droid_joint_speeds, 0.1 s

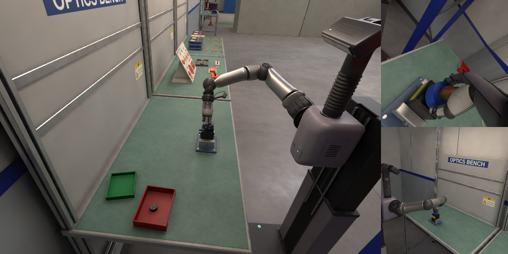R joints 132 61 39 92 145 65 104, 475 -227 131, -1 -1 -100, 9 100 -1, 47, tips 12 10 105, 20 70 106, 5 69 105, -8 36 47. Torso joints 784. Base. Camera 537 666 710, 3 -83 -56, -100 -5 3

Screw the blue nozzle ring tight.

[0.61, 0.18, -0.51, 0.52, -0.64, -0.66, 1.39, 0.60, -0.008, -0.076, 0.011, 0.010, 0.044, 0.001, 0.000, 0.043, 0.011, 0.000, 0.000, 0.000, 0.000, 0.000, 0.000, 0.00]
